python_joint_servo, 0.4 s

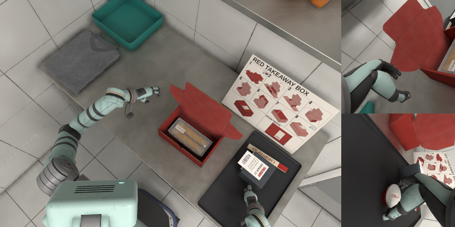R joints 4 71 -15 116 63 -49 0, 441 -371 26, 26 -27 -93, 73 69 0, 72, tips 12 -3 105, 18 82 105, 4 82 105. L joints 29 40 -4 120 68 -85 35, 531 222 181, 31 -14 -94, -86 38 -34, 43, tips 12 -11 104, 18 -67 105, 4 -67 105. Torso joints 240. Base. Camera 154 -128 1185, 33 22 -92, 57 -82 1
right.servo_j([0.069, 1.231, -0.262, 2.029, 1.097, -0.862, 0.000])
right.gripper.move(0.072)
right.move_thumb(0.012, -0.003, 0.105)
right.move_index(0.018, 0.082, 0.105)
right.move_middle(0.004, 0.082, 0.105)
left.servo_j([0.506, 0.703, -0.066, 2.091, 1.185, -1.491, 0.616])
left.gripper.move(0.043)
left.move_thumb(0.012, -0.011, 0.104)
left.move_index(0.018, -0.067, 0.105)
left.move_middle(0.004, -0.067, 0.105)
torso.move(0.240)
base.move(0.000, 0.000, 0.000)

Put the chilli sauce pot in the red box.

right.servo_j([0.069, 1.223, -0.275, 2.012, 1.097, -0.842, -0.027])
right.gripper.move(0.069)
right.move_thumb(0.012, -0.002, 0.104)
right.move_index(0.018, 0.078, 0.105)
right.move_middle(0.004, 0.079, 0.105)
left.move_index(0.018, -0.066, 0.105)
